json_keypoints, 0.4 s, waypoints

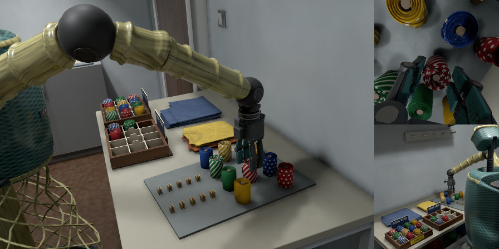R 894 -194 83, 0 -1 -100, 50 -86 1, 48. Base. Camera 721 -1089 630, -1 91 -41, 100 -3 -9
{"arm": {"points": [893.8, -192.7, 203.1, 876.3, -164.1, 82.9, 910.8, -223.0, 83.3]}, "base": [0.0, 0.0, 0.000]}

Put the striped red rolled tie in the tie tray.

{"arm": {"points": [892.3, -192.1, 225.1, 875.8, -165.0, 104.9, 908.4, -220.9, 105.3]}, "base": [0.2, 0.0, 0.000]}
